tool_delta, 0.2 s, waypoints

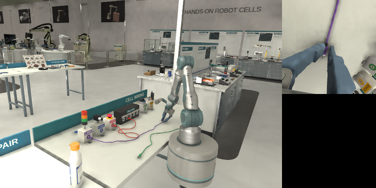R 238 716 1689, -26 94 22, -72 -34 61, 14. Base. Camera 736, 1 27 96, 100 -4 0

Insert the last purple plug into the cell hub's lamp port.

R500496505500500500501 B500500500
